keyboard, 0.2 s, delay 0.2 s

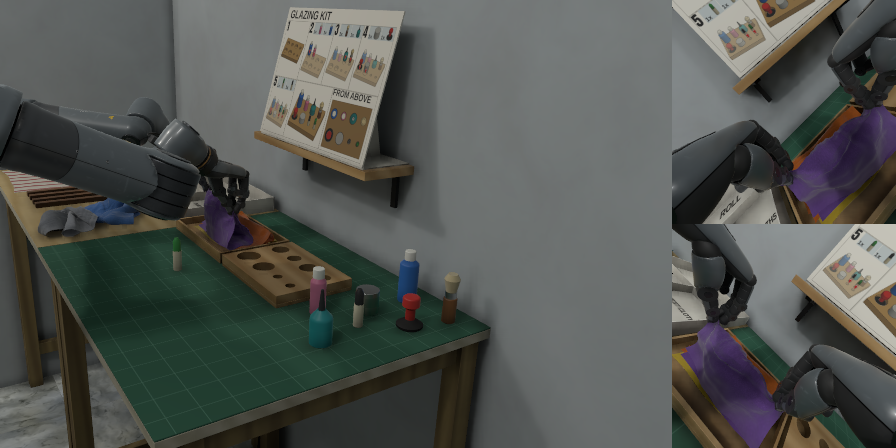R -217 421 1352, 14 98 15, 67 -20 71, 0, tips 15 41 124, 23 47 123, 6 50 124, -14 43 56. L -301 413 1496, 18 98 8, -91 20 -37, 0, tips 16 -43 124, 24 -57 124, 6 -55 126, -14 -43 56. Base. Camera 531, 1 32 95, 100 -5 0

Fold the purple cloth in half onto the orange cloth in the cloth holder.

R> d7 f4 w5 i3 l3 L> d7 f5 w5 i2 l4
